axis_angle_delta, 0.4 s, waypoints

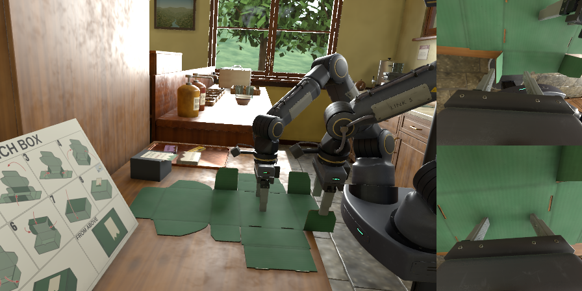R 478 40 15, 0 0 -100, 0 -100 0, 92. L 349 185 86, 0 -25 -97, 0 -97 25, 62. Base. Camera 603 945 419, 1 -97 -26, -100 -3 5

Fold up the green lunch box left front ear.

right position: 0.0 -0.1 -1.0; rotation: 0.75 0.66 -0.12 0.3
left position: 0.0 -5.2 0.4; rotation: -1.00 -0.01 0.00 16.2; gripper: 6.2
base: 0.0 0.0 0.0
